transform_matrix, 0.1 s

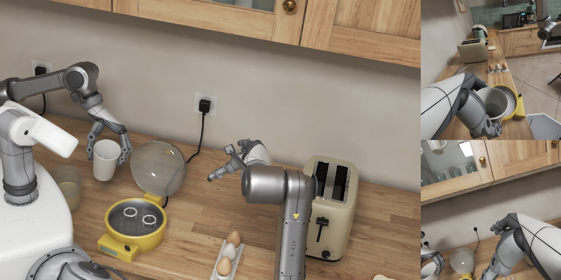R 510 -63 1328, -19 78 -60, 93 34 16, 104, tips 9 -10 133, 25 112 135, 7 113 135, -11 113 131. L 360 307 1134, -32 -29 -90, -86 49 15, 61, tips 12 -13 134, 25 -90 135, 6 -91 136, -11 -87 131. Camera -180 -1034 2172, 46 70 -55, 86 -50 8
right matrix: -0.329 0.925 -0.188 0.510 0.523 0.344 0.780 -0.063 0.786 0.158 -0.597 1.328; gripper: 0.104; thumb: 0.009 -0.010 0.133; index: 0.025 0.112 0.135; middle: 0.007 0.113 0.135; ring: -0.011 0.113 0.131
left matrix: -0.398 -0.859 -0.321 0.360 -0.822 0.490 -0.291 0.307 0.407 0.148 -0.901 1.134; gripper: 0.061; thumb: 0.012 -0.013 0.134; index: 0.025 -0.090 0.135; middle: 0.006 -0.091 0.136; ring: -0.011 -0.087 0.131

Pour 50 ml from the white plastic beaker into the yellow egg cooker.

right matrix: -0.329 0.925 -0.187 0.510 0.522 0.344 0.780 -0.062 0.787 0.159 -0.597 1.328
left matrix: -0.351 -0.889 -0.294 0.363 -0.868 0.427 -0.255 0.279 0.352 0.165 -0.921 1.096; gripper: 0.046; thumb: 0.011 -0.028 0.132; index: 0.025 -0.081 0.135; middle: 0.006 -0.087 0.135; ring: -0.011 -0.085 0.131
